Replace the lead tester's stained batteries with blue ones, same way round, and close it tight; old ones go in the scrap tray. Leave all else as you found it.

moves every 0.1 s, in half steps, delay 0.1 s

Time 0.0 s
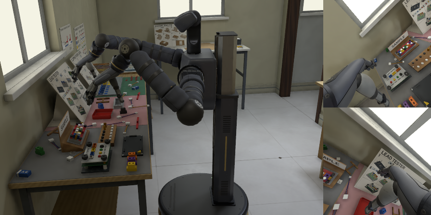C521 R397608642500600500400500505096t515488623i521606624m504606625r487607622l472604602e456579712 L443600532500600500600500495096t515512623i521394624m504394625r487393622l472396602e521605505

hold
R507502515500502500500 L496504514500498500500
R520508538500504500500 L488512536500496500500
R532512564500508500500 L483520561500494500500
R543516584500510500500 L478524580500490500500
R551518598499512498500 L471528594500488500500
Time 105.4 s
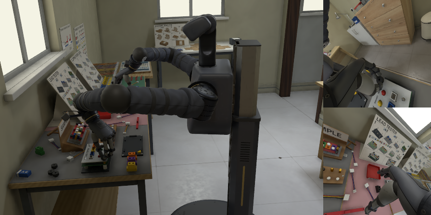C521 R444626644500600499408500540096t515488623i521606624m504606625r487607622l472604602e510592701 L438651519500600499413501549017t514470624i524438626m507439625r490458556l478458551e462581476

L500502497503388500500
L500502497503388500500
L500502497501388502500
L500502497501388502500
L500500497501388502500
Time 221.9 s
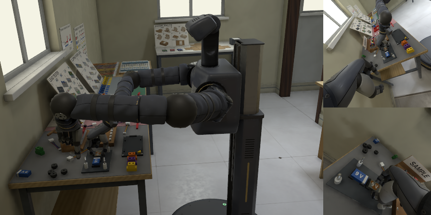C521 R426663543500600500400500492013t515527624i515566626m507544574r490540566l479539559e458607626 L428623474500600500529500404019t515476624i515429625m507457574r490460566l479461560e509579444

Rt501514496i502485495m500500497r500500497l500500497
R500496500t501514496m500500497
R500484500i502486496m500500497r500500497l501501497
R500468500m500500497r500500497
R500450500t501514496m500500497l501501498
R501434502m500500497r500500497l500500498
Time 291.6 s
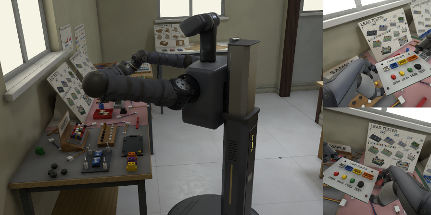C521 R439630660493591459402501519029t514516625i515578625m506543574r490540566l478539560e536606711 L430630617509591541598499480030t514484624i515422626m507457574r490460566l479461559e440579512

Rt505500500 B500500509
Ri500500501 B500500510
Rt505500499 B500500511
Li501499500 B500500512
Li501499499 B500500513
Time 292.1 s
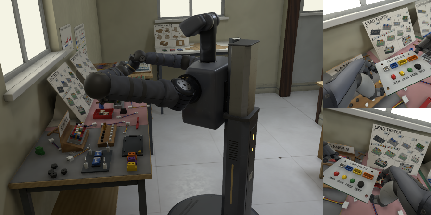C521 R437630656494591459401501516029t514516625i515578625m506543574r490540566l478539560e532606711 L429630613508591541599499483030t515484624i515422626m507457574r490460566l479461559e442579508

Ri501500500 B500500514
B500500515
B500500515
B500500516
B500500516
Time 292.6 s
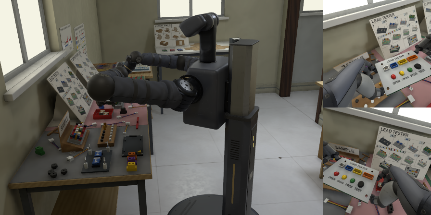C521 R432630649497591458400501510029t514516624i515578625m506543574r490540566l478539560e525606709 L428630605506591542599499489030t515484624i515422625m507457574r490460566l479461559e447579501

Li501500501 B500500517
Rt505500501 B500500517
B500500518
Lt505500500 B500500518
Rt506500500 B500500518
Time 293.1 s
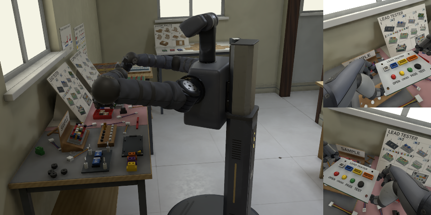C521 R428630640499591458400501503029t514516624i515578625m506543574r490540566l478539560e517606707 L427630597503591542600499495030t515484624i515422625m507457574r490460566l479461559e452579494

B500500517
B500500517
Lt505501500 B500500517
B500500517
B500500516
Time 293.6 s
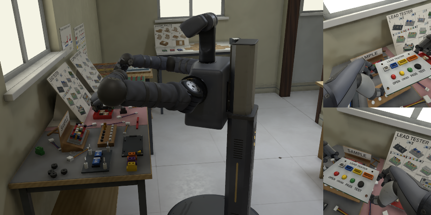C521 R425630632502591458400501497029t515516624i515578625m506543574r490540566l478539560e509606704 L426630588500591542600499502030t515484624i515422625m507457574r490460566l479461559e458579488

Ri502500501 B500500516
B500500515
B500500514
Rt505500501i501500500 B500500513
B500500512
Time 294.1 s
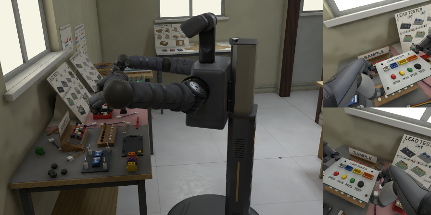C521 R422630624504591459400501491029t515516624i515578626m506543574r490540566l478539560e502606700 L426630581498591542600499507030t515484624i515422625m507457574r490460566l479461559e464579482

Ri501500499 B500500511
B500500510
B500500510
Rt505500500 B500500508
B500500507
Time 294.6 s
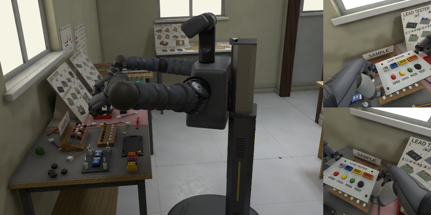C521 R421630618506591459401501487029t515516625i516577625m506543574r490540566l478539560e497606698 L426630575496591542599499512030t515484624i515422625m507457574r490460566l479461559e468579478

Li501499500 B500500505
Lt505500501 B500500504
Ri500500501 B500500503
Rt505500499
B500500501
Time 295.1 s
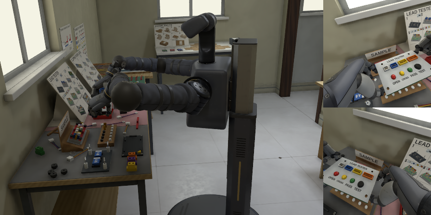C521 R420630615507591459401501485029t515516625i516578625m506543574r490540566l478539560e495606697 L426630572495591542599499514030t514484624i515422625m507457574r490460566l479461559e470579476

Lt505501500 B500500503
Rt505500500 B500500506
Ri501500499 B500500510
B500500512
Rt505500501 Li501500500 B500500514
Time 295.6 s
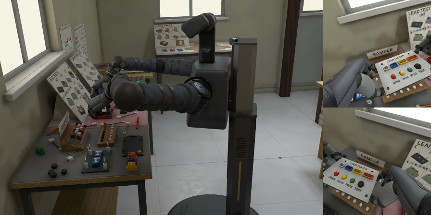C521 R419630613508591459401501483029t515516624i515577626m506543574r490540566l478539560e493606696 L427630570494591542599499516030t515484625i515422625m507457574r490460566l479461559e472579475

B500500515
B500500516
B500500516
B500500515
Ri500501501 B500500513
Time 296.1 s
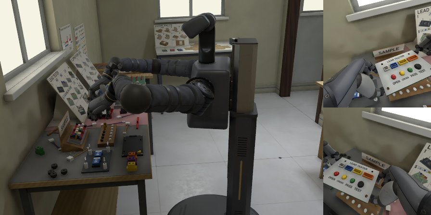C521 R418630605510591460403501477029t514516624i515577625m506543574r490540566l478539560e486606692 L428630562492591541598499521030t514484624i515422625m507457574r490460566l479461559e479579470

B500500511
B500500508
Ri501500500 B500500504
hold
hold
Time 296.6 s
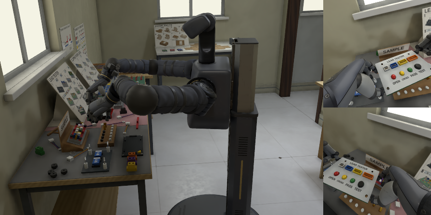C521 R417630600512591460404501474029t514516624i515578626m506543574r490540566l478539560e482606689 L428630557490591541597499525030t515484624i515422625m507457574r490460566l479461559e483579467

R504504486500502497500 L501504486500502497500
R507508471503504495500 L500508469502504493500
R509510451503506495500 L499512454503506495500
R510510440501506494500 L500514443503508495500
R515516430500508497500 L502518433502508496500
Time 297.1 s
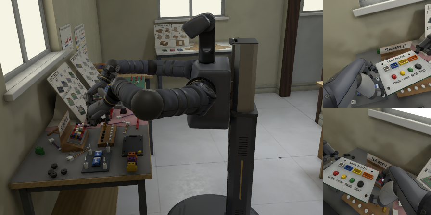C521 R418632595513591461403504476030t516516625i515578625m506543574r490540566l478539560e480606685 L428632552495591542597496522030t516484625i516422625m507457574r490460566l479461559e488583462

R516520422500510500500 L500520425502508499500t503500500
R517520416500510500500 L501522419500510500500
R519522412500510500500t503501500 L501522416500510500500i500500501
R518520415498510501500 L500522418501510502500t502500500
R517520419498510501500 L502522423501510502500
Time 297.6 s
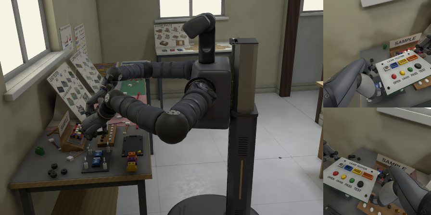C521 R422638575512591461401506484030t516516625i515578625m506543574r490540566l478539560e473606671 L429638531500590543599493514030t516484624i516422626m507457574r490460566l479461559e506596452

R514522432498510501500 L501522435500508500500
R511524444498508501500 L501524448500508500500
R508526462 L500528469i500500499
R505528481499502498500 L501528486t502501500
R504528492t503500500 L502528496
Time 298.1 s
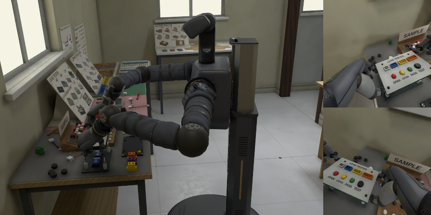C521 R425645558509591460401506491029t515516625i515578625m506543574r490540566l478539560e469609658 L429645514503590543600494507030t516484624i515422626m507457574r490460566l479461559e518604449

R502524496 L501524502t501501500
R502514496 L501514502i500501500
Rt502501500
Lt502500500
Li501500500
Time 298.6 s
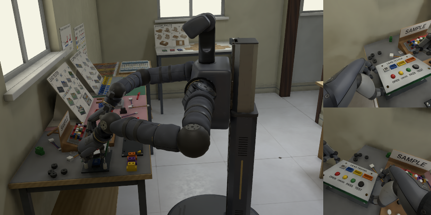C521 R425651558509591459401506492030t515515624i515578625m506543574r490540566l478539560e469612657 L429651514503590543600494507030t515484624i514423625m507457574r490460566l479461559e519604449

Ri499499500
R503498497501502504500 L501502502501502504500
R504500499501502507500 L503504503501502507500
R504500499499500508500 L503504503499500508500
R506500501499500508500i501500500 L503502503500500510500
R506500501500500510500 L503504503502500509500
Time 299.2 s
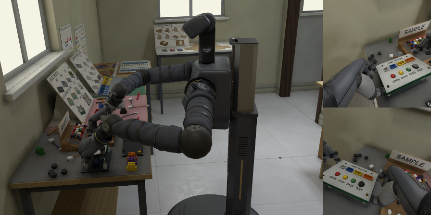C521 R425651558505591460400502492029t515516624i514578625m506543574r490540566l478539560e469612658 L429651514499590543600498506030t515485624i515422625m507457574r490460566l479461559e520605448

R504502499500502510500 L503504503502500509500t502499500
R504502499499502508500 L503504503502502509500
R504500499499500508500 L504502502501502507500
R504498499501500507500 L503502500499500508500t503499500
R504498499501500507500t502500499 L501504502500500510500
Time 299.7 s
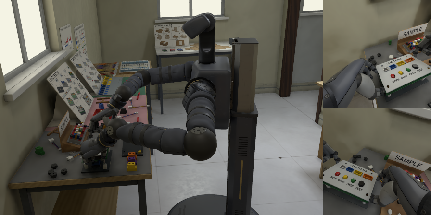C521 R426652558497592460400494493029t515516624i515578625m506543574r490540566l478539560e469613658 L429653514493590544600506505030t514484624i515422625m507457574r490460566l479461559e524607448

R506500498500500510500 L503504500502500509500
R504502499499502508500 L503502500502500509500
Rt501500500i501499499
R502500499501500502500
Rt501500501 L500500503i500501501
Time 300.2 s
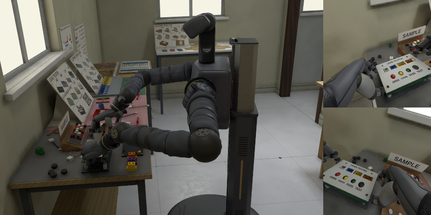C521 R427652558491591461401487494029t516516623i515577625m506543574r490540566l478539560e470614659 L429653514486589544599513505030t515484624i515422625m507457574r490460566l479461559e527608448

hold
Ri500500501
R499498498499498498500 L501500502502500499500
R497498500500498497500t501500500 L501502502502500496500t503499501
R497498500502498496500t500500501 L501502502502498496500
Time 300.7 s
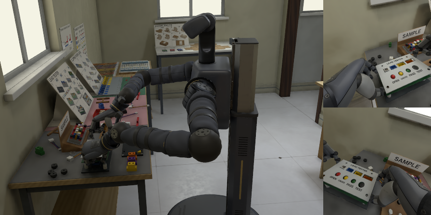C521 R426652558491592461401488493029t516516624i515578625m506543574r490540566l478539560e470614658 L429653514487588545599512505030t515484624i515423626m507457574r490460566l479461559e527608448

R499500498 L500504503502498496500i500500499
R499502498500500497500t501500500 L500504503
R500504500t501500499 L501506502t503500500
R500506500 L501506502
R500506500 L500506503
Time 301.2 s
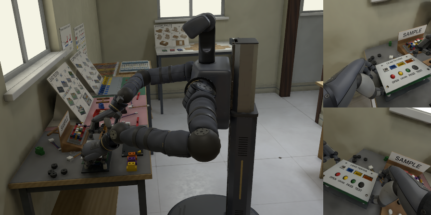C521 R426653558494592462401490493029t515516625i515577625m506543574r490540566l478539560e469613658 L430654514489588546599510505029t514483625i515423625m507457574r490460566l479461559e526608448

R500504500 L500506503
R500506500 L501508502
R500506500 L501506502i501500500
R500506500 L498504501
L498502501
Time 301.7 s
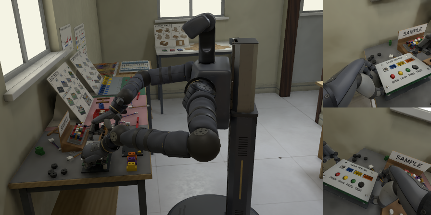C521 R426655557494592462401490493029t515516624i515577625m506543574r490540566l478539560e470614658 L430656514489588546599510505029t514483625i515423625m507457574r490460566l479461559e526608448

Lt503501499
Rt500501500
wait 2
Rt500500501 Li500499500
R503498500 Lt503500501
hold
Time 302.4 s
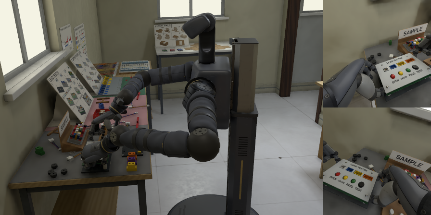C521 R426655557494592462401490493029t515516625i515577625m506543574r490540566l478539560e470614658 L429657514488588546599510506030t515484624i515422625m507457574r490460566l479461559e525607448

R501500502
Rt500500499
Lt503500500
Li499500501
L501500502500500497500
R500502500500500497500 L501502502501500494500
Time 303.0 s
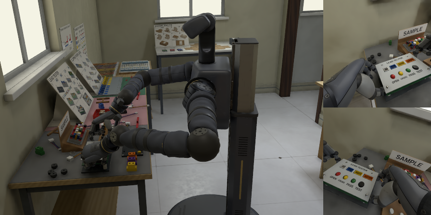C521 R426655558494592462401490493029t515516624i515578625m506543574r490540566l478539560e470614658 L429657514489588546599510505030t515484624i515422625m507457574r490460566l479461559e525607448

R500504500501500492500 L500504503501500494500
R500504500501500492500 L500506503499500493500i501501499
R500504500 L501506502501498494500
R500506500 L501506502
L501504502
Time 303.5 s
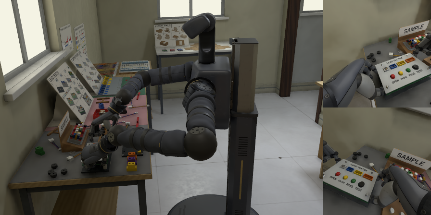C521 R426656558498593462400495493029t515516624i515578625m506543574r490540566l478539560e469614657 L429658514493589546600505505029t515484624i515423625m507457574r490460566l479461559e524606448

hold
hold
R501500507 L502500496
R499500511 L502500490i500499500
R499498514 L501498489
R500496513 L500496487t499500500
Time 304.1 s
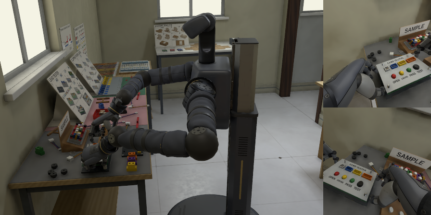C521 R426657559498593462400495493029t515516624i515578625m506543574r490540566l478539560e470615658 L430658513493588546600505506030t517484624i515422625m507457574r490460566l479461559e524607448

R499486508 L501484492t498500500
R500476503 L501470494
R501464504 L502458493
R500458510 L501452489t499500500
R500456516 L501452486
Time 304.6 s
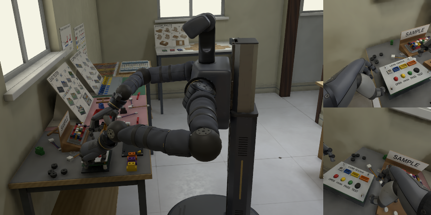C521 R426651561498593462400495493029t515516624i515578625m506543574r490540566l478539560e470612660 L430651510493588546600505506030t516484624i515422625m507457574r490460566l479461559e527607448

R498462517 L501458486
R499478511 L501474492
hold
R498500501
hold
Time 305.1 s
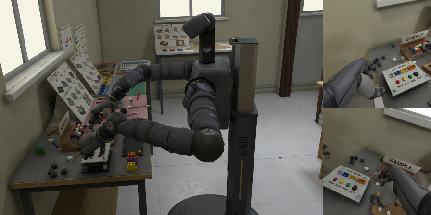C521 R426644564498593462400495493029t515516624i515578625m506543574r490540566l478539560e470607663 L430644508493588546600505506030t515484624i515422625m507457574r490460566l479461559e528608448

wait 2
Lt500501500i500499501m500500501
Lt500507501i501492502m499499512
Lt500517501i504483501m498488533
Lt500523499i507478499m499458546
Lt500521498i507481498m501445536
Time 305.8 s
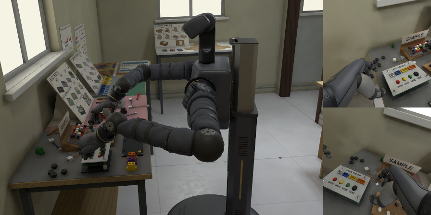C521 R426644564498593462400495493029t515516624i515578625m506543574r490540566l478539560e470607663 L430644508493588546600505506042t515491625i516413627m506456590r490460566l479461559e528608448

Lm502452516
Lm501473502
hold
hold
Lm500499500
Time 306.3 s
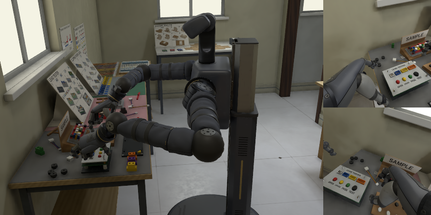C521 R426644564498593462400495493029t515516624i515578625m506543574r490540566l478539560e470607663 L430644508493588546600505506096t515512623i523395625m506396625r490460566l479461559e528608448

hold
hold
R502474509502502499500 L488500505493478498500t500487502i500509501m500509500
R505450522504506499500 L474500509486456493500t500483502i500512501m500512500
R514452548509512498500 L463498515482440491500t500485501i500512500m500512500
R519468570513518497500 L457498517480430491500t500490499i500509499m500512500
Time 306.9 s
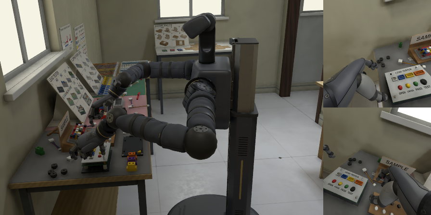C521 R427638567497593465400495496029t515516624i515578626m506543574r490540566l478539560e470604664 L426644508487592538596502527079t515499625i523406626m506403625r490460566l479461559e523606448

R521476586517522496500 L450496518480420488500t500490499i500510499m500512500
R527482599520524496500 L443496518480410482500t500486500i500512500m500512500e328430574
R528484607522526495500 L437498521482406478500t500487500i500513500m500512500e325432605
R527486609522528492500 L436498519484406474500t500490500i500512500m500512500e344448622
R528486607521528491500 L440502518488408473500t500492500i500510500m500512500e369466630
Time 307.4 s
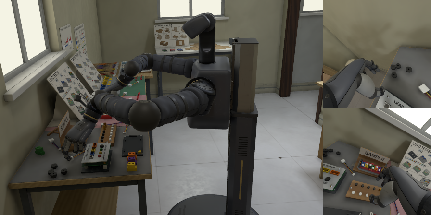C521 R433632590494598480401497515029t515516624i515578626m506543574r490540566l478539560e475594676 L413644512482598512555500583047t515482624i523422625m506420625r490460566l479461559e484590463

R528486601521526491500 L446514519494414474500t500498500i500501500m500501500e398480625
R526486595519524492500 L453528515499428477500t500501500i500502500m500502500e422492613
R521490579516520492500 L471542506500456487500t500500499m500502500e455508571
R514494558512516493500e522472523 L490548500499484496500t501494499i500505500m500506499r500500499l500500499
R508496529e516472513 L500532497t500499500i501500500m500501500r500500501l500500501
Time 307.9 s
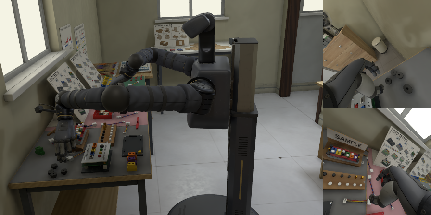C521 R440629617498600497407500537029t515516624i515578625m506543574r490540566l478539560e482588688 L400650515500600500489500599033t515477624i523430625m506429625r490460566l479461559e459586492

L500510497t500495499i500502499m500502499r500500499l500500499
L500500500t500501501i500499500m500500501r500500501l500500501
Lt500497500i500502500m500502500r500500499l500500499
Lt500493499i500504500m500504499r500500497l500499498
Lt500501500i500500501m500499500r500500501l500500501
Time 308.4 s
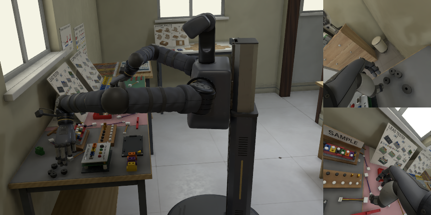C521 R441628621500600500409500541029t515516624i515578626m506543574r490540566l478539560e484585689 L400654515501600500488500599025t515473624i524432625m506433625r490460565l479461559e459588493

Lr500500501l500500501
L502498499i500498500r500500502
hold
hold
hold
L493522501
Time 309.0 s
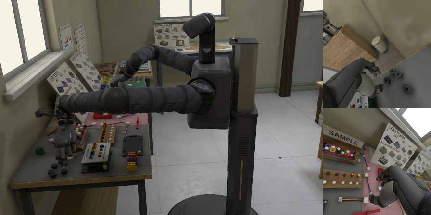C521 R441628621500600500409500541029t515516624i515578625m506543574r490540566l478539560e484585689 L400654515501600500488500599028t515474624i524432625m506432625r490460566l478461559e459588493

L487544500
L490548500
L496538501t500497500i500503500m500504500
L500520500t500496500i500504500m500505500
L500506500501498502500i500504500m500505500
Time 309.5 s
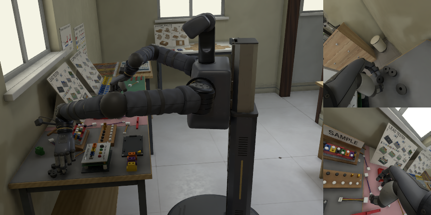C521 R441628621500600500409500541029t515516624i515578626m506543574r490540566l478539560e484585689 L398664515501600500488500599025t515473624i524434625m506433625r490460566l478461559e457592495

Lt500497500i500504500m500505500
Lt500501500i500499500m500501500
Lt500497499i500501499m500501499r500500499
Lt501492498i499503499m500502498r500500497l501500498
L500494500
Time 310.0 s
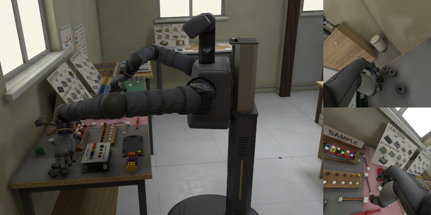C521 R441628621500600500409500541029t515516624i515578626m506543574r490540566l478539560e484585689 L398664515500600501487500599020t515471624i524436625m506437625r490460565l478461559e457593495

L500472500r500500497l501500497
L501446502500498500500t500494499i500504499m500503499r500500497
L504422502498492501500r500500497l501500498
L508410501499482498500i500505499r500500497l500500498e505452509
L520434502500450500500t500493498m500504499r500500497l500500498e498466520
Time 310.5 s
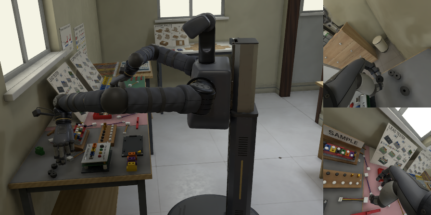C521 R441628621500600500409500541029t515516624i515578625m506543574r490540566l478539560e484585689 L399651515500600500483500598018t515470624i524436625m506438625r490460561l479461555e458588494

L531468503500418500500t501491498i499505499l500500498e492490525
L538492502499402498500t501490498m500504499r500499498l500499498e490494526
L540500501500398497500l500499498e495484519
L541500503500396500500t501490497i499506498m500505498r499499498e501488502
L541500503500396500500i499507498r499499499l500499499e509498480
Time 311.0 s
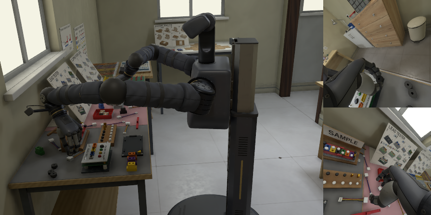C521 R441628621500600500409500541029t515516624i515578625m506543574r490540566l478539560e484585689 L408644516500600500417500556017t515469624i524436625m506438625r491459558l479460552e457582500

L541502503502396499500
L541502503502396499500
L541500503502396499500m500505499r500498499l500499499
L541500503502396499500
L541500503502396499500
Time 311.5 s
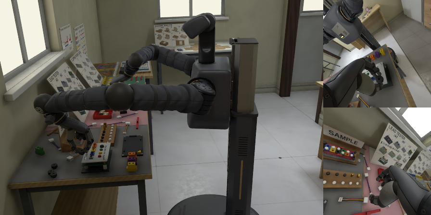C521 R441628621500600500409500541029t515516624i515578626m506543574r490540566l478539560e484585689 L417644516500600499404500472017t515469624i524437625m506438625r490458556l478459551e464583487

L541502503500396500500
L544502503500396500500e602526401
L544500503503396500500
L541500503503396500500
L539500504501400502500
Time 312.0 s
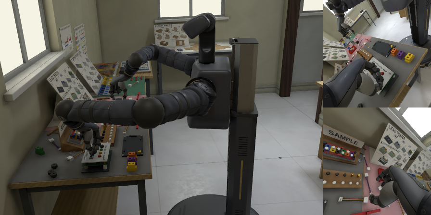C521 R441628621500600500409500541029t515516624i515578626m506543574r490540566l478539560e484585689 L430644517501600499479499402017t515470624i524437625m507438625r490457556l478458551e487587462

L535498505501410502500
L529500504503424500500
L521512504503448500500
L513522503500468500500
L506518501500484500500
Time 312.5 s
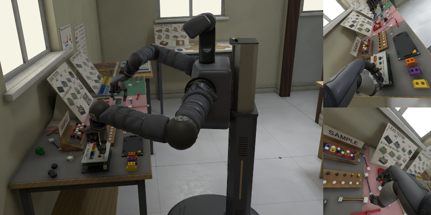C521 R441628621500600500409500541029t515516624i515578625m506543574r490540566l478539560e484585689 L437646518500600500546500411017t515470624i524437625m507438625r490457556l478458551e510599450

L503506500
hold
hold
L499506498499500498500
L497512500
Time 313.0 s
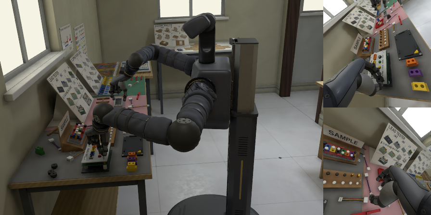C521 R441628621500600500409500541029t515516624i515578625m506543574r490540566l478539560e484585689 L438647518500600500550500413017t515470624i524437625m507438625r490457556l478458551e512600450

L498514501
L501512502
L501512502
L500514500
L500516500
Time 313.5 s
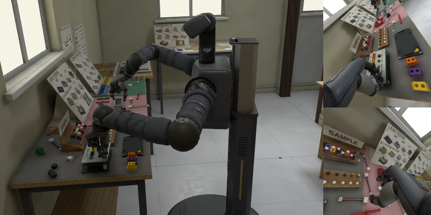C521 R441628621500600500409500541029t515516624i515578626m506543574r490540566l478539560e484585689 L438650518500600500550500413017t515470624i524438625m507439625r490457556l478458551e511600450

L500514500500506500500t503488497i499505499m499503499
L501510502500538500500
L501508502499574498500
L500506500499594498500e428472525
L500502500502604499500
